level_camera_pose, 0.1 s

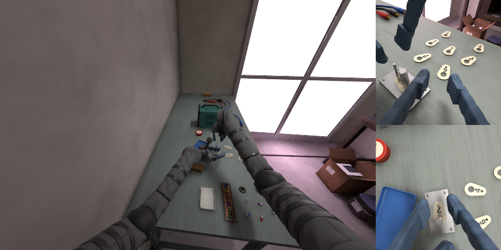R 206 569 646, 5 92 38, 99 0 -12, 28. L 207 601 553, 77 42 47, 48 10 -87, 30. Camera 664, 0 58 82, 100 0 0
R552642412505592538599500488028 L552650388577542547548510413030

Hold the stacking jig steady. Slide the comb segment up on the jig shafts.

R550648413505592539599500489028 L551653391577543547548509413030
